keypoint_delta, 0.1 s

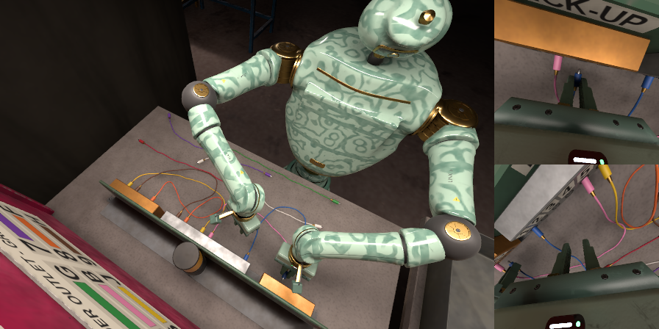R 4 734 210, -7 100 -6, -57 1 82, 24. L 154 783 77, -13 97 -22, -86 0 51, 11. Base. Camera 842, 3 85 52, 100 -4 0

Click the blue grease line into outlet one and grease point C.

R500500500 L496500493508499494490499505 B500500500
